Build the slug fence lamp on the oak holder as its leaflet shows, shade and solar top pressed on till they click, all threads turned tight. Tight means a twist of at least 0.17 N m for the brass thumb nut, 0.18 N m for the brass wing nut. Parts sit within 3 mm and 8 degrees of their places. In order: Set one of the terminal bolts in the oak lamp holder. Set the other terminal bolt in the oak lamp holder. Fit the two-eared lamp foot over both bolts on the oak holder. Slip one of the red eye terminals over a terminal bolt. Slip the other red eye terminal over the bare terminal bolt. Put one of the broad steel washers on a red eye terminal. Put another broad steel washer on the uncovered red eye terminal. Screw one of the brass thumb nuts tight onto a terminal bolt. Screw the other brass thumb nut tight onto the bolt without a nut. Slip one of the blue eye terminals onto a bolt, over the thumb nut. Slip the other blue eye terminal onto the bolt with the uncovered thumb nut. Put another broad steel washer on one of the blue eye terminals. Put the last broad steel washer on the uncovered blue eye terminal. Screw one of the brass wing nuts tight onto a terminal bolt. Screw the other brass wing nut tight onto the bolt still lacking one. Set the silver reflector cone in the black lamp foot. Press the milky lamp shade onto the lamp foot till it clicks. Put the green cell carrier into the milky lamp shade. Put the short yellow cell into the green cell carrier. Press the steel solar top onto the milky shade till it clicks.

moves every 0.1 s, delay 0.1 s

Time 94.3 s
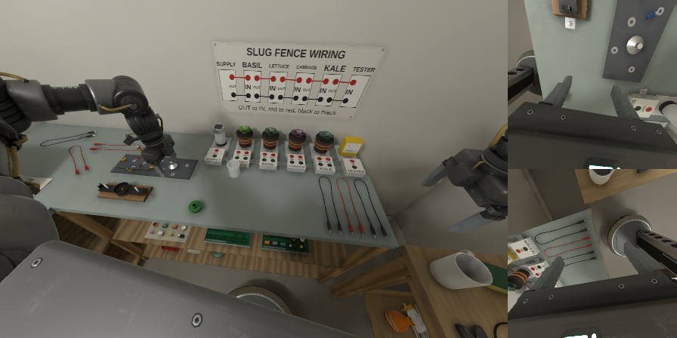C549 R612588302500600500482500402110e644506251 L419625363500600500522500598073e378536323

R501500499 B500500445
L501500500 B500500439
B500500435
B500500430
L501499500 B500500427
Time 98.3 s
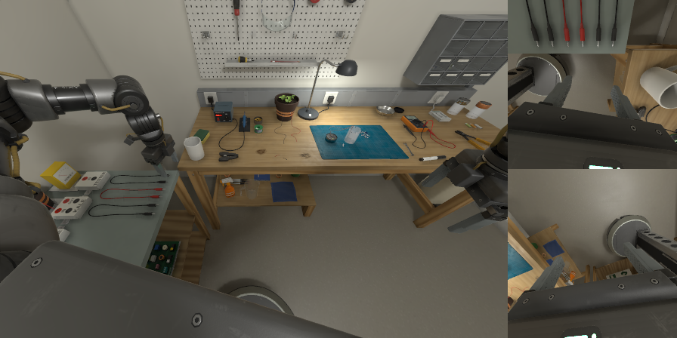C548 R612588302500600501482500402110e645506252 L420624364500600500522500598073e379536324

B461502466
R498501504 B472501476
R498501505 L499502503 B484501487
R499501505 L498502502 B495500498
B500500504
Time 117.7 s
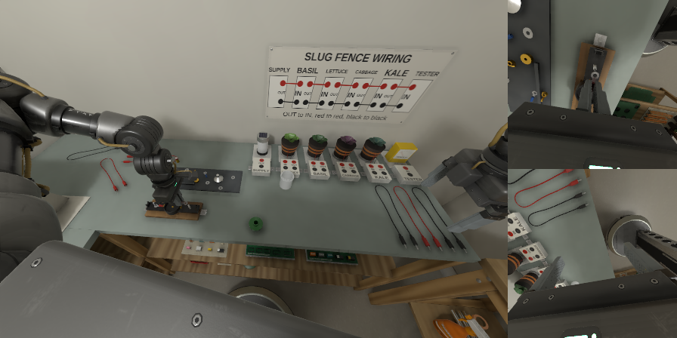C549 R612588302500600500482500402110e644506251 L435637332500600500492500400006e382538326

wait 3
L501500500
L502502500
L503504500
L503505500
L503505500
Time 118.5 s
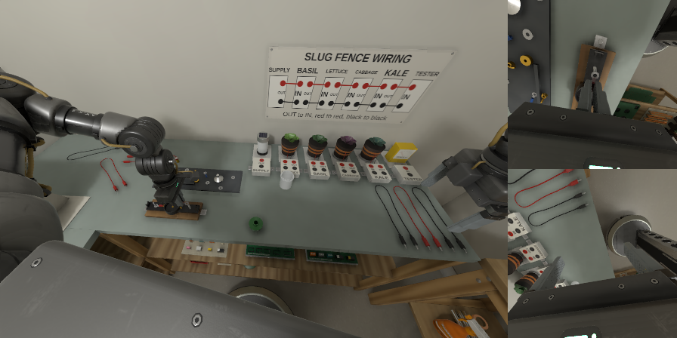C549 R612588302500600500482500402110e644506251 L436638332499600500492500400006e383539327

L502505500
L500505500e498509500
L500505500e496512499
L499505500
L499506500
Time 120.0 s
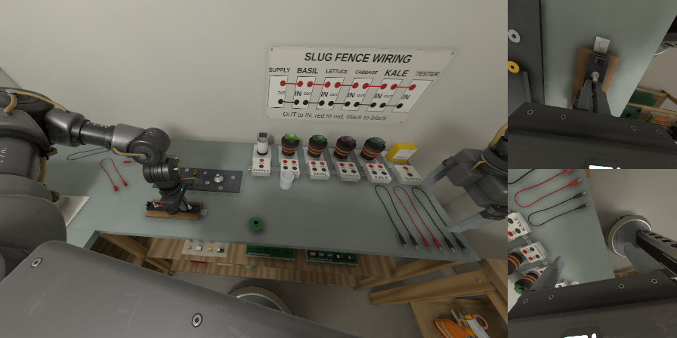C549 R612588302500600500482500402110e644506251 L436646332500600500492500400006e383547328

hold
L500500500500500500510
L500500500500500500508
hold
hold
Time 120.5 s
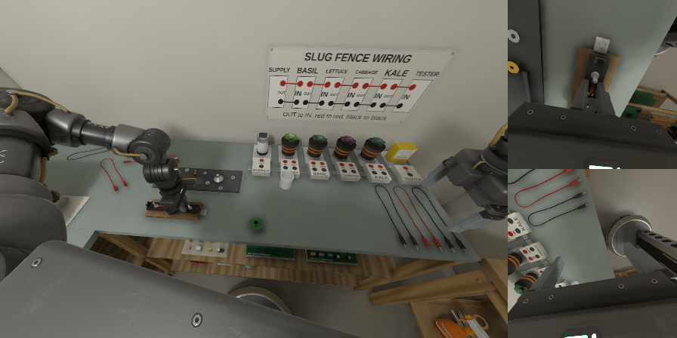C549 R612588302500600500482500402110e644506251 L436646332500600500492500400014e383547328

hold
hold
L500489500
L501477503500500500510
L508470519
L517472537
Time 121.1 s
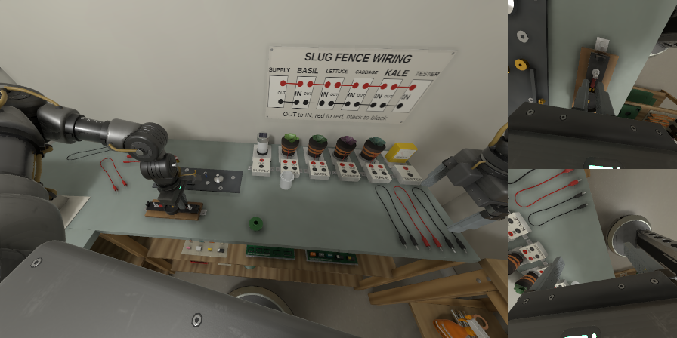C549 R612588302500600500482500402110e645506252 L437639335500600500492500400014e383542328

L524482553e529484518
L527493561e539491523
L525506560e540500523
L522515552
L513522532
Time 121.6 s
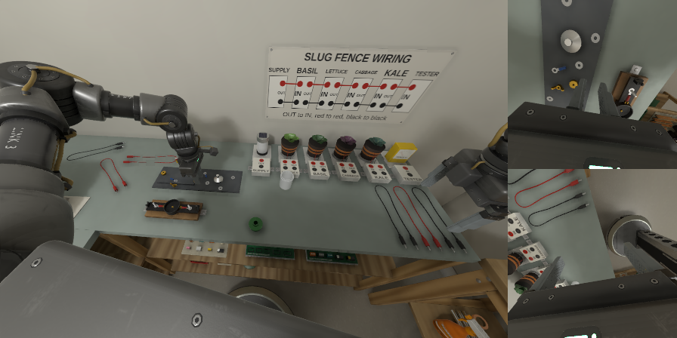C549 R612589302500600500482500402110e644506251 L449637362500600499492499400024e400540338

L506523513
L500516502
hold
hold
hold
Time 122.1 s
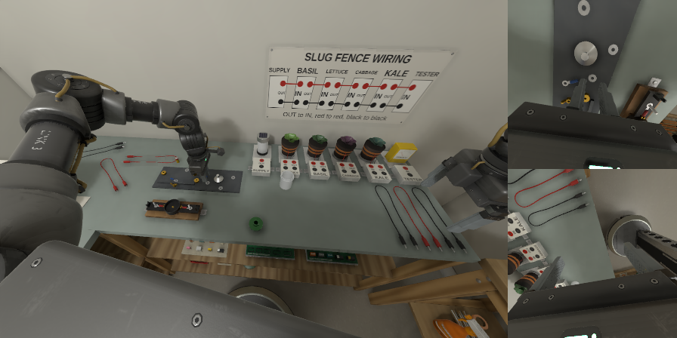C549 R612588302500600500482500402110e645506251 L451643366500600500492500400024e404544340

hold
hold
hold
L500511500
L500521500
L499523499
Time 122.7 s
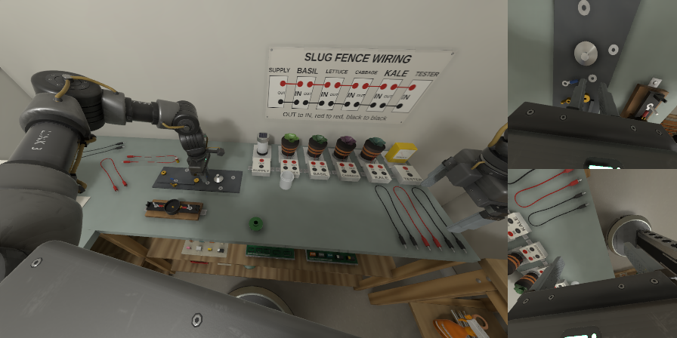C549 R612588302500600500482500402110e645506252 L451646366500600500492500400024e405546341

L500516500
L500509500
L500504500
hold
hold
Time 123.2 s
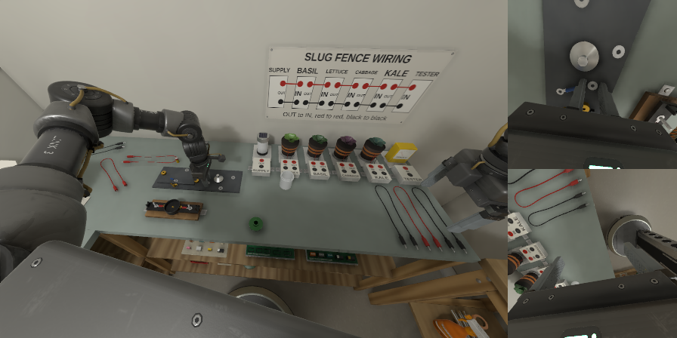C549 R612589302500600500482500402110e644506251 L450652366500600500492500400024e405550341

hold
L500501500500500500489
hold
hold
hold
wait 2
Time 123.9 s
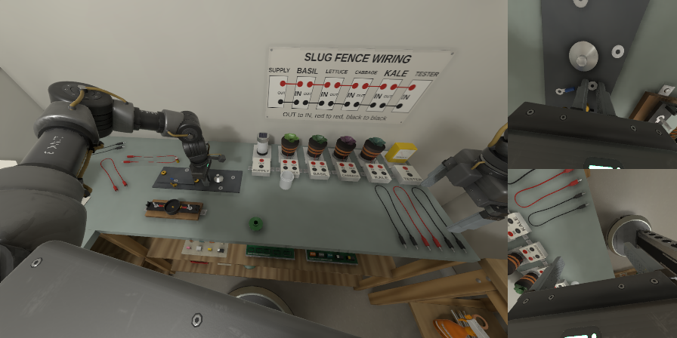C549 R612589302500600500482500402110e644506252 L450652366500600500492500400016e405550341

hold
L500498500
L500494499
L499485496
L497478490
L493472481
L490471472
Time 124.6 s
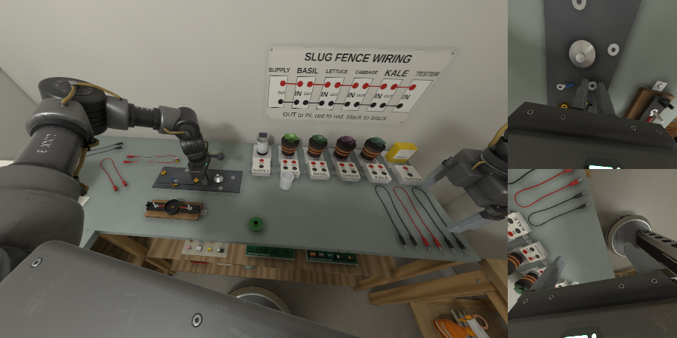C549 R612589302500600500482500402110e644506251 L450646363500600500492500400016e401545339

L487474462e476482486
L485480454
L484489451
L484497453
L487502462
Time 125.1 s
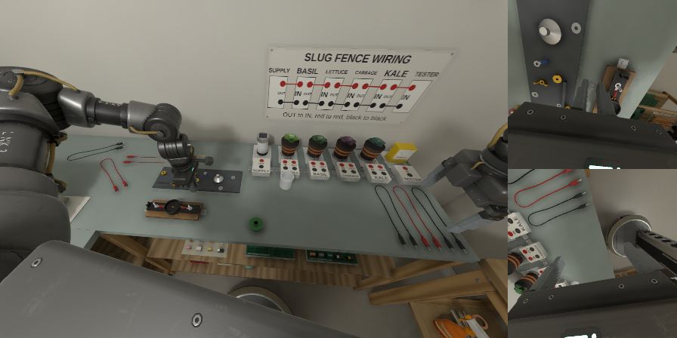C549 R612589302500600500482500402110e645506252 L443636342500600501492501400016e388540331

L490503471
L494503483
L497503491
L499502496
hold
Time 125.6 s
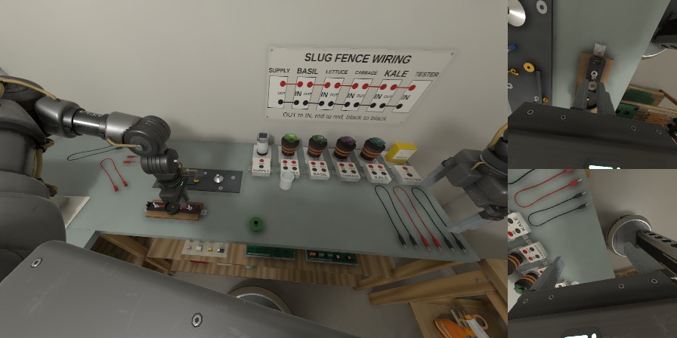C549 R612589302500600500482500402110e645506252 L439637332500600500492500400016e385542329

hold
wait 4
L501501500
L502502500
L504503500
L504504500
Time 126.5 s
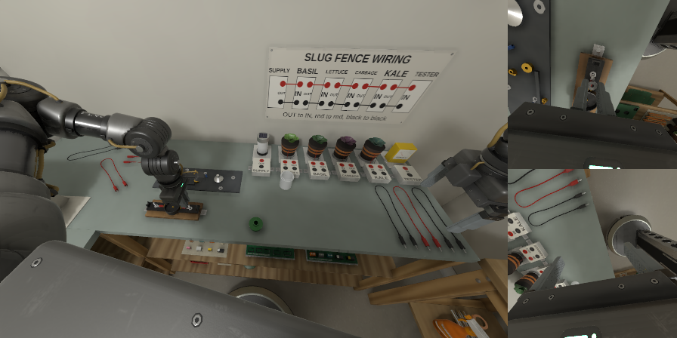C549 R612589302500600500482500402110e645506252 L440638331500600500492500400016e385542329

L504504499
L502505499e506500503
L501505499
L501505500
L500505500
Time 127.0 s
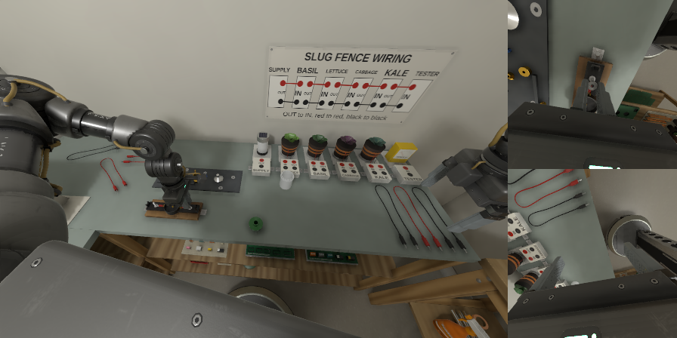C549 R612588302500600500482500402110e644506251 L441640331500600500493500400016e387542331

L500506500
L500506500
L500506500
L500506500
L500506500
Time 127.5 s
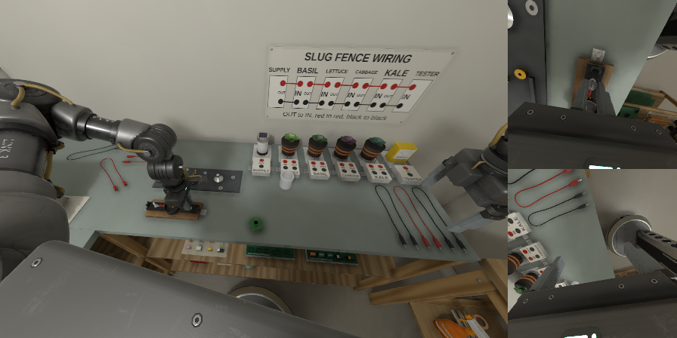C549 R612588302500600500482500402110e644506251 L441643331500600500492500400016e388545331

L500505500
L500505500
L500505500
L500506500
L500505499
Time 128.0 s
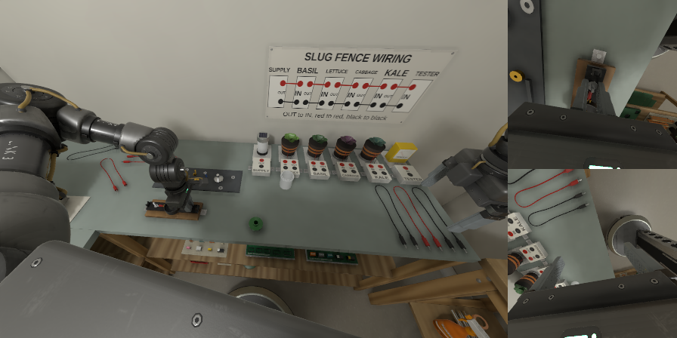C549 R612588302500600500482500402110e644506251 L441646331500600500492500400016e388547332

hold
hold
hold
L500501500500500500510
L500501500500500500509
hold
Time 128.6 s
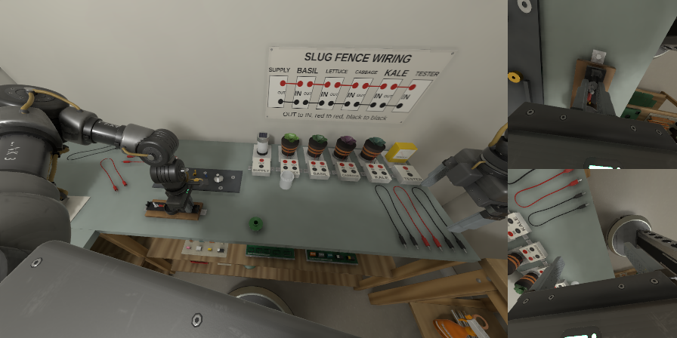C549 R612588302500600500482500402110e644506251 L441646331500600500492500400022e388547332

hold
hold
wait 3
L499489500
L500476501
L506461506500501500500
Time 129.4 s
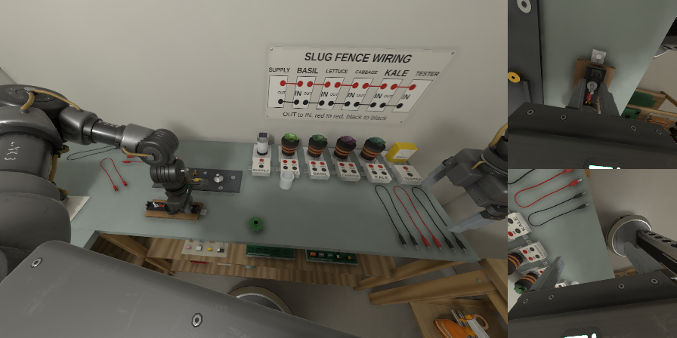C549 R612588302500600500482500402110e644506251 L441644331500600500492500400025e387544331

L514454514500502500500
L527462528500505500500e524469510
L538477541500508500500
L545494549499510501500
L545507548499509500500
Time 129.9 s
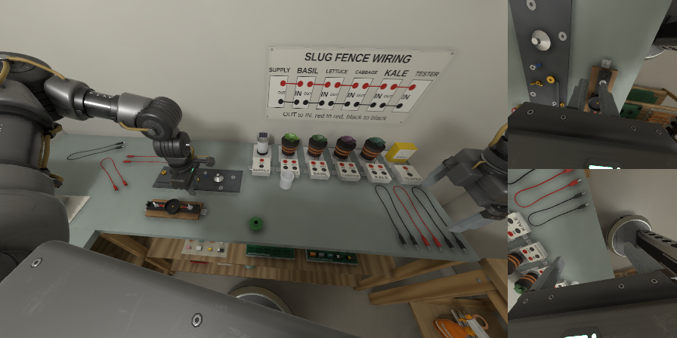C549 R612588302500600500482500402110e644506252 L453627344500600500484500401025e401533337

L536524538500507500500
L524537525501505500500
L511538512
L503530504
L499517501e501508501
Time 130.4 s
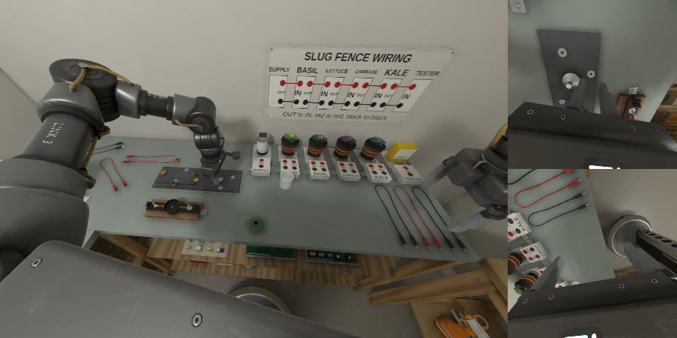C549 R612588302500600500482500402110e644506251 L466640358500600499475499403025e415543344

hold
hold
hold
hold
hold
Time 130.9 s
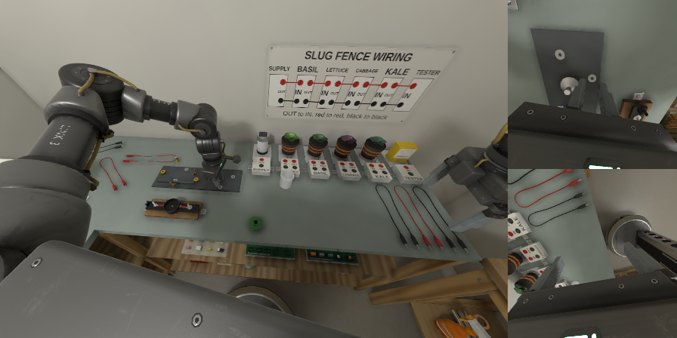C549 R612587302500600500482500402110e644505251 L466642359500600500475500403025e416542344

hold
L499511500
L499521500
L499522500
L500516500
L500509500
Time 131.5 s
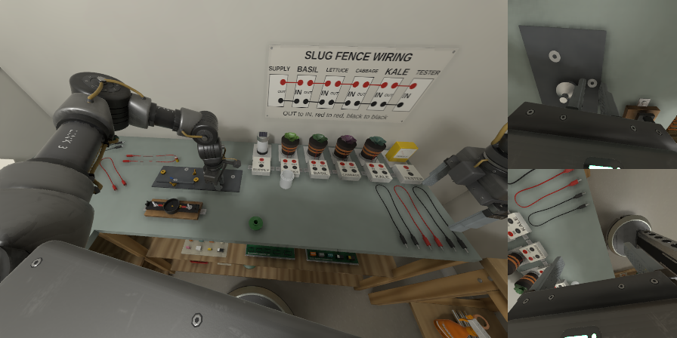C549 R612587302500600500482500402110e644505251 L466650359500600500475500403025e417547344

L500505499
hold
hold
hold
L500501500500500500488
hold
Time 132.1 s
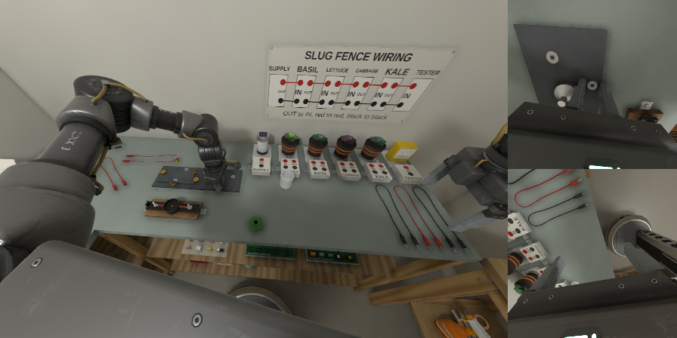C549 R612587302500600500482500402110e644505251 L466651359500600500475500403025e417548345

hold
hold
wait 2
L499498500
L498494499
L494486497
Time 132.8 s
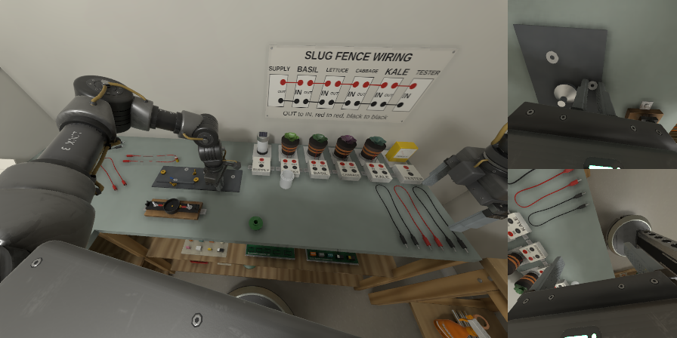C549 R612587302500600500482500402110e644505251 L466650359500600500475500403016e416547344

L489479495500498500500
L478474491500496500500
L469472487500494500500
L457475482499493500500
L450480479499492500500
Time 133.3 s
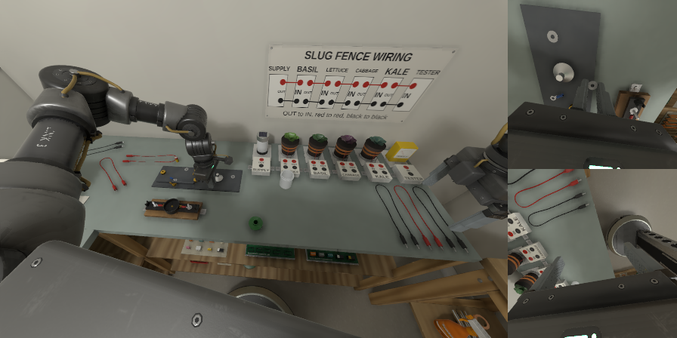C549 R612587302500600500482500402110e644505251 L455639354500600501481501402016e401540338

L443487477499491500500e445492468
L441493476500490500500e445497463
L440497475500490500500
L442499476500491500500
L446501478500492501500
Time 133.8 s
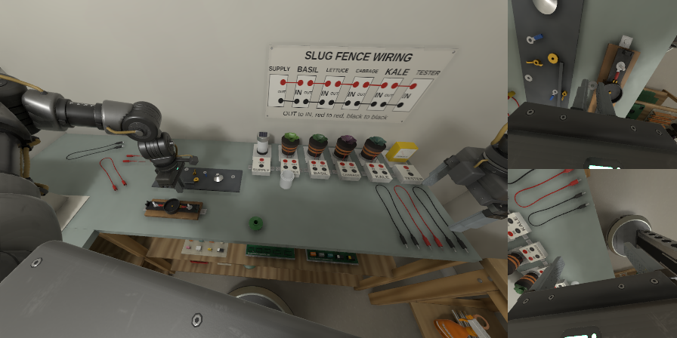C549 R612587302500600500482500402110e644505251 L427634342501600500497500400016e373540318

L452502480499492501500
L462504484499493501500
L473504489500495500500
L483504493
L491502496500499501500
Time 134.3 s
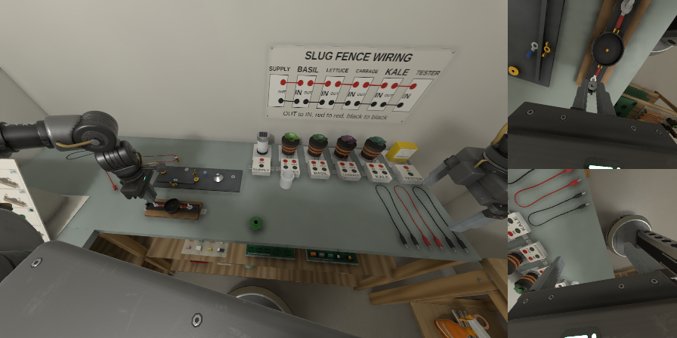C549 R612587302500600500482500402110e644505251 L407635334501600500509500400016e360545302

L496501499500499501500
hold
hold
hold
hold
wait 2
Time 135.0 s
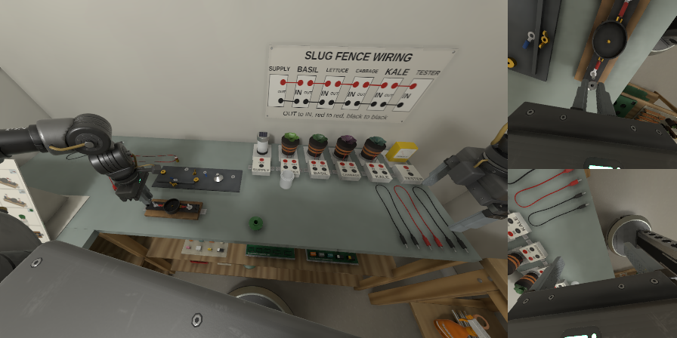C549 R612587302500600500482500402110e644505251 L405636334500600500510500400016e359545301

L501501500
L503503500
L503504500
L504504500
L503504500
L502505500
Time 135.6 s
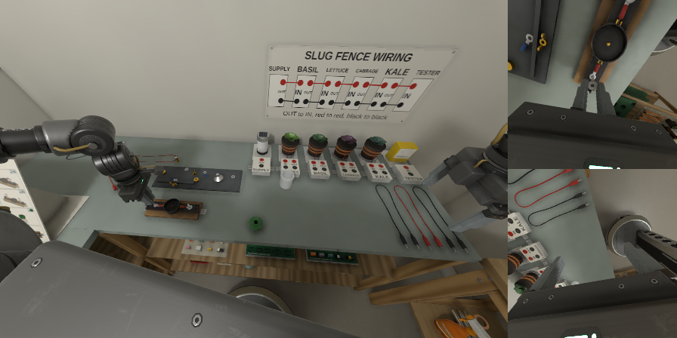C549 R612587302500600500482500402110e644505251 L407638334500600500510500400016e360546303

L501505500
L500505500
L500505500
L500506500
L500506500
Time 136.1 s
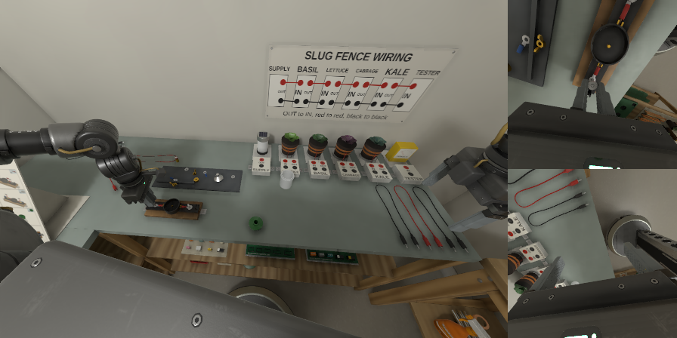C549 R612587302500600500482500402110e644505251 L407640334500600500510500400016e361547304

L500506499
L500505499
L500505500
L500505500
L500506500
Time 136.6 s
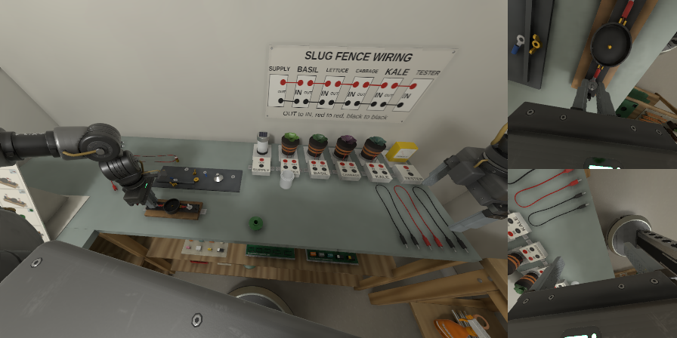C549 R612587302500600500482500402110e644505251 L407643334500600500510500400016e361548305

L500506500
L500505500
L500504500
hold
hold
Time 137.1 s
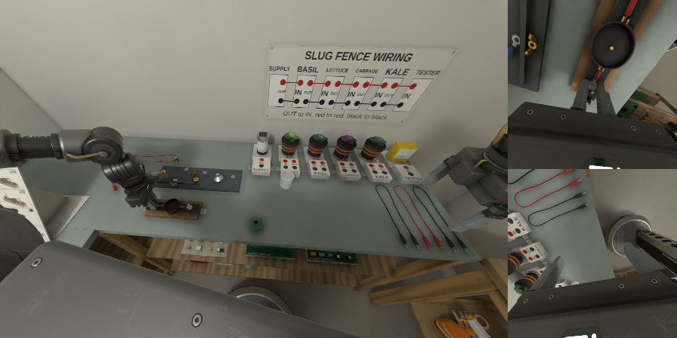C549 R612587302500600500482500402110e644505251 L407645334500600500510500400016e361548305

L500501500500500500510
L500501500500500500509
hold
hold
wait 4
L500490500
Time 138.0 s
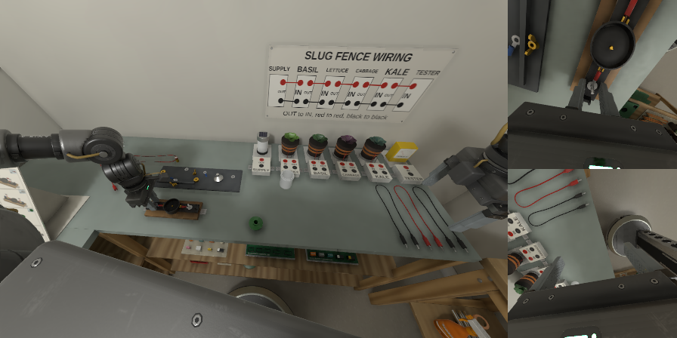C549 R612587302500600500482500402110e644505251 L407645334500600500510500400025e361548305

L500478500500499500507
L499465504500496499500
L498459511500489500500
L494468526499474500500
L492483540499460500500
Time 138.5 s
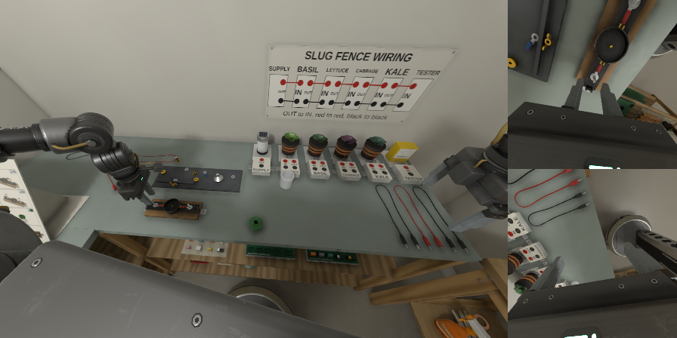C549 R612587302500600500482500402110e644505251 L406631337500600501520500402032e361544303

L490495548499453500500
L489500549500453500500
L489500549501452501500
L489500548501452501500e521495525
L490501550501452500500e526495528
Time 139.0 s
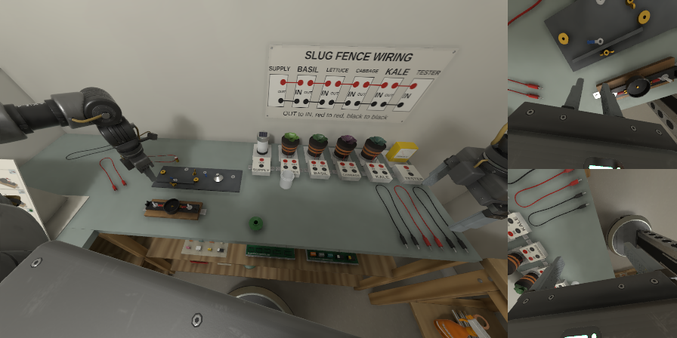C549 R612587302500600500482500402110e644505251 L401629360500600500585500448032e370542315

L489505549500453500500e527501528
L492518538500463501500
L495529524501476501500
L497532510501488501500
L498525502501496500500
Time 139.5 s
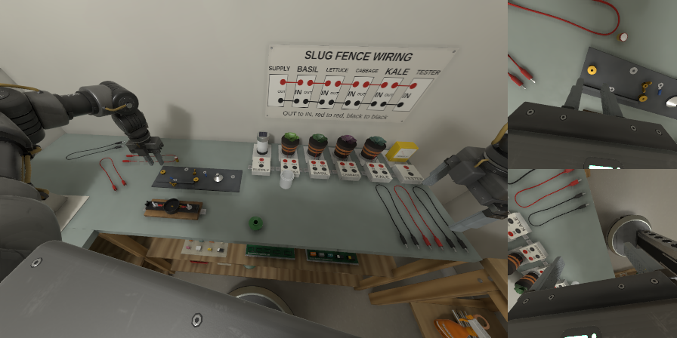C549 R612587302500600500482500402110e644505251 L397637379500600499600500508032e380546325

L499515499
hold
hold
hold
hold
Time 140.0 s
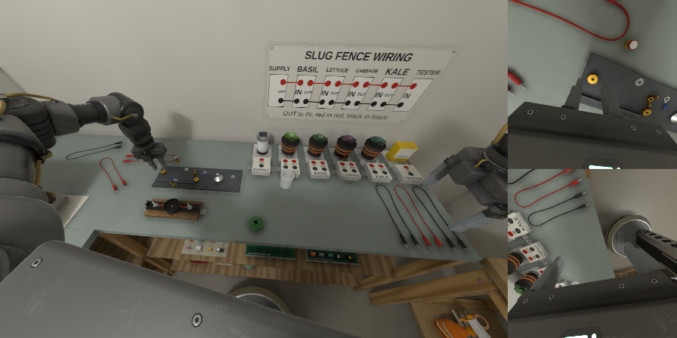C549 R612587302500600500482500402110e644505251 L397642379500600500600500509032e380548326

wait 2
L501509500
L501518501
L500520501
L500514501
L500507500
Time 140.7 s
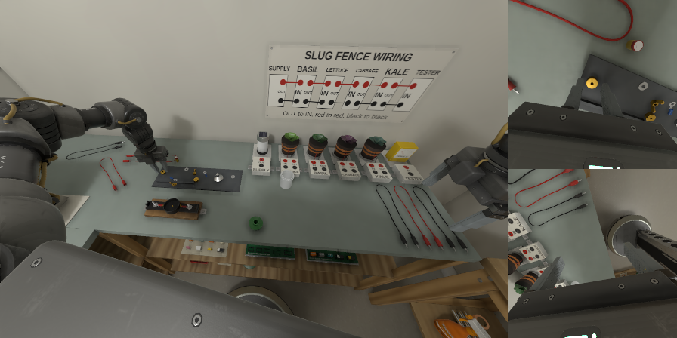C549 R612587302500600500482500402110e644505251 L397648379500600500600500509032e381552327

hold
L500500499
L500500500500500500468
hold
L500500500
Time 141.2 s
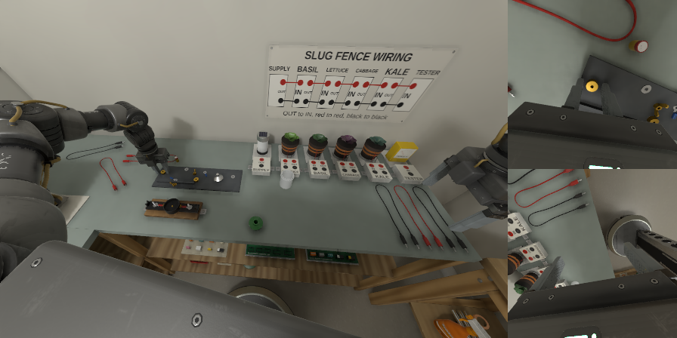C549 R612587302500600500482500402110e644505251 L397650379500600500600500509032e381552327

hold
hold
hold
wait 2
L500497499
L501492499500499500500
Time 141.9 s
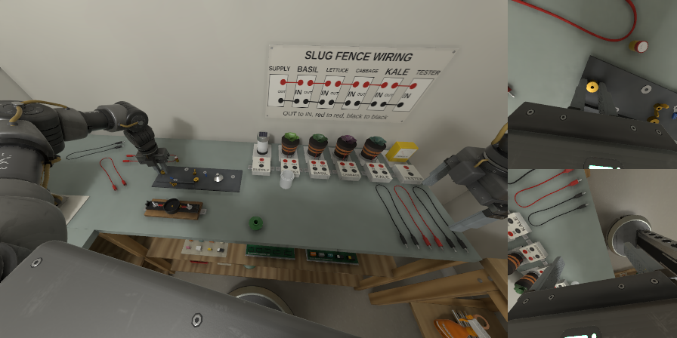C549 R612587302500600500482500402110e644505251 L397650379500600500600500509021e381552327

L503485496500497500500
L507480493500492500500
L513476488500485500500
L518475482499476500500
L524476476499467500500e490487491
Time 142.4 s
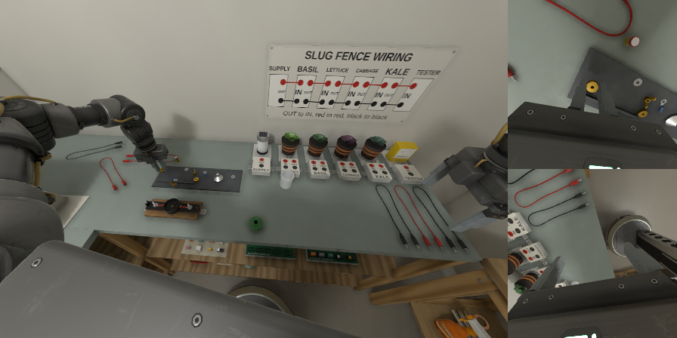C549 R612587302500600500482500402110e644505251 L401641376500600500597500525021e377548323

L529481470500460500500e494486493
L534487465500455500500e495487494
L537492462499453499500e498490497
L539495460499452499500e502495501
L541497459499451499500e505498505
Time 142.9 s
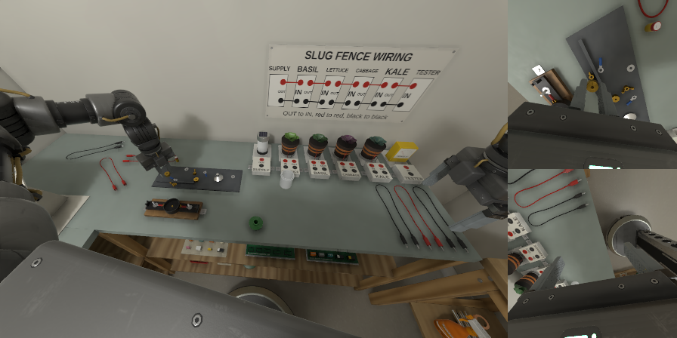C549 R612587302500600500482500402110e644505251 L417633359500600501555500583021e375542321

L541500459499451500500e512495511
L539501460499452500500e516493514
L537501463499455500500e519495516
L533502467499460499500e519499515
L526504474499468499500e519500514
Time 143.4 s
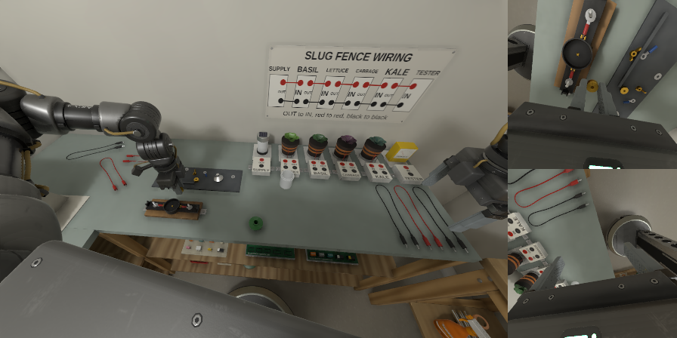C549 R612587302500600500482500402110e644505251 L436633340499600500477499597021e383541328

L518505481500476500500
L511504489500485500500
L505503495500492499500
L502501498
hold
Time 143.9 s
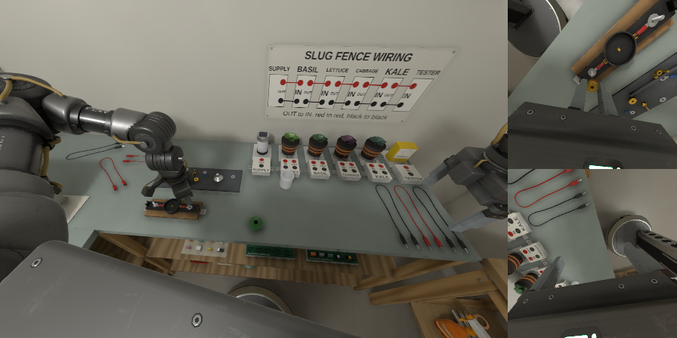C549 R612587302500600500482500402110e644505251 L443635333500600500448500585021e387542331

hold
hold
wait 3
L499501499
L498502498
L496503497
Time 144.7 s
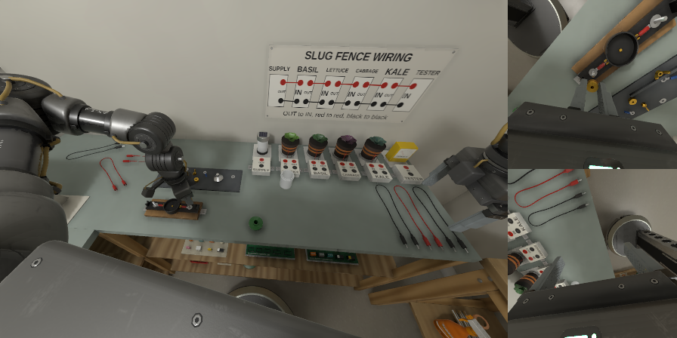C549 R612587302500600500482500402110e644505251 L443635332500600500448500585021e387542331

L496503497
L496504497
L497504498
L498505499500499501500
L499505500
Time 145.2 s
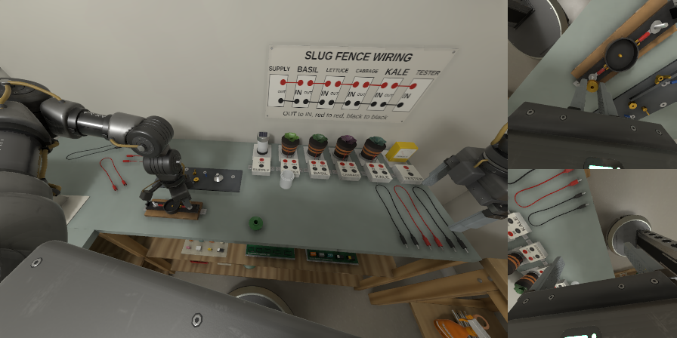C549 R612587302500600500482500402110e644505251 L441637331500600500448500585021e386544330

L500505500
L500506500
L499506500
L499506500
L500505500
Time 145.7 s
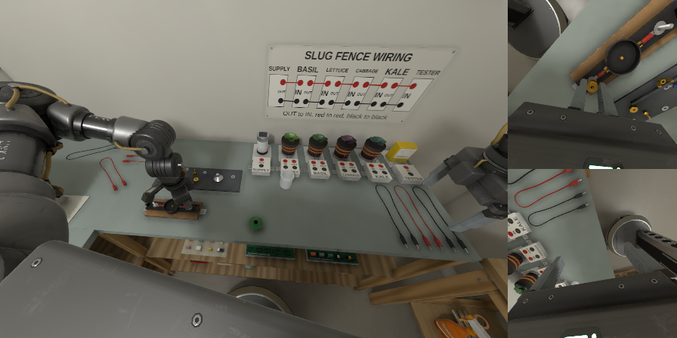C549 R612587302500600500482500402110e644505251 L441640331499600500447500585021e386546330

L501505500
L500506499
L500506499
L500506500
L500500500
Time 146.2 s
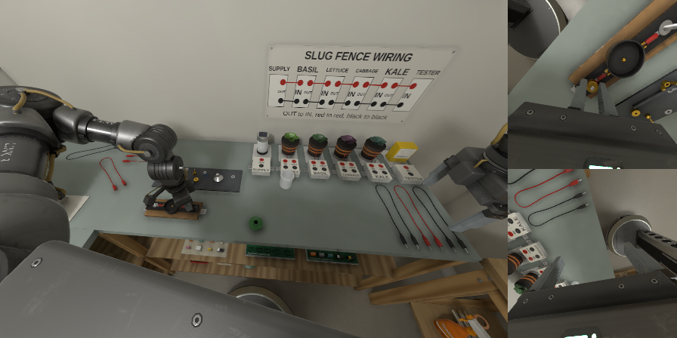C549 R612587302500600500482500402110e644505251 L441643331499600500447500585021e387547331

hold
hold
hold
hold
hold
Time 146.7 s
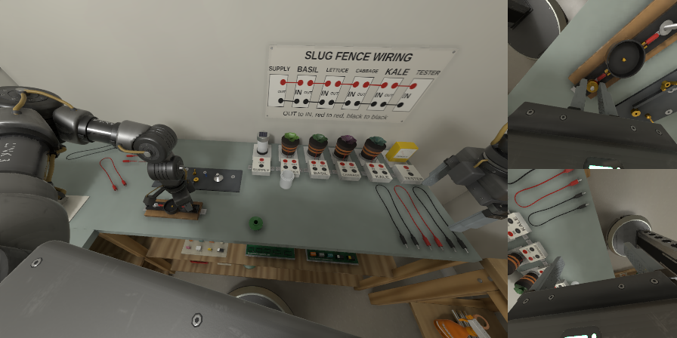C549 R612587302500600500482500402110e644505251 L441643331500600500447500585021e387547331

L500500501500523500500
L500500501500546500500
L500500501500557500500
L500500501500558500500e500499500
L500500501500558500500
